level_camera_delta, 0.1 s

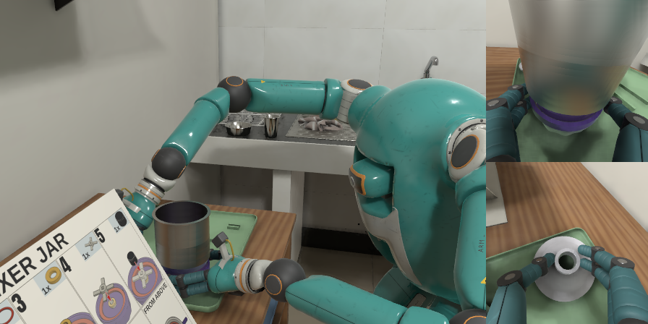R -281 486 829, -52 70 -48, -78 -17 60, 34, tips 0 -26 145, 12 24 146, -12 26 146. L -111 495 809, -78 26 58, 58 -7 81, 96, tips 0 58 146, 12 -56 147, -12 -54 147. Base. Camera 533, 0 32 95, 100 0 0

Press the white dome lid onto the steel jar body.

R500500500500500500476t500514495i500490497m500488497 L500502500500500499485t500473500i500523500m500520500
